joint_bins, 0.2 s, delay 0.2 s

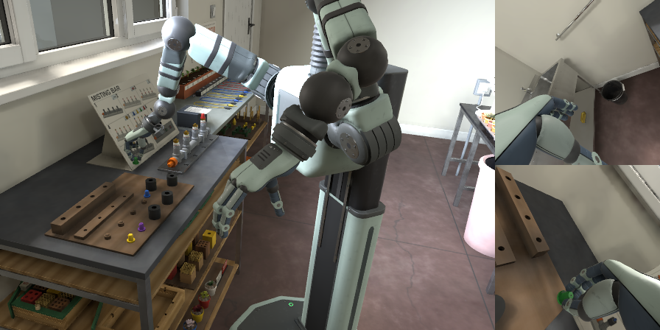R joints 122 11 -45 115 -36 28 -5, 440 -458 95, 4 -2 -100, 92 -40 4, 7, tips 12 27 105, 21 47 105, 5 45 105, -8 34 52. L joints 160 -14 -62 125 -56 -16 -18, 407 353 344, 0 0 -100, -100 0 0, 81, tips 13 10 103, 18 -89 104, 3 -89 105, -11 -90 102. Torso joints 709. Base. Camera 631 789 662, -40 -81 -43, -91 42 5

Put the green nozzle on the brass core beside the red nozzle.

142 139 106 137 118 121 114 0 128 128 128 128 128 128 128 128 128 128 128 128 128 128 128 128 128 128 128 255 128 128 128 128 128 128 128 128 128 128 128 128 128 128 128 128
